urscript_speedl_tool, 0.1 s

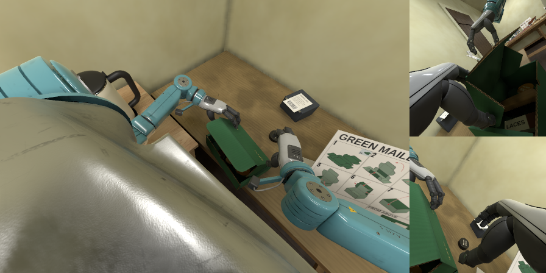R 207 445 217, 4 91 40, 32 -39 86, 70, tips 16 4 124, 21 89 125, 4 89 125. L 85 528 360, 49 82 -30, -77 57 29, 65, tips 15 -7 125, 21 -87 126, 4 -86 125. Base. Head 45 60. Camera 658, 0 86 51, 100 0 0

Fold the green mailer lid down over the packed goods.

speedl(in_tool([0.162, 0.061, 0.000, 0.42, -0.26, 0.44]), a=5) # right
rq_move(69) # right
set_thumb([0.000, 0.000, 0.000]) # right
set_index([0.000, 0.000, 0.000]) # right
set_middle([0.000, 0.000, 0.000]) # right
speedl(in_tool([0.000, 0.000, 0.000, 0.00, 0.00, 0.00]), a=5) # left
rq_move(87) # left
set_thumb([-0.011, -0.027, -0.003]) # left
set_index([0.000, 0.000, 0.000]) # left
set_middle([0.000, 0.000, 0.000]) # left
set_base([0.000, 0.000, 0.00])
set_head([0.00, 0.00])
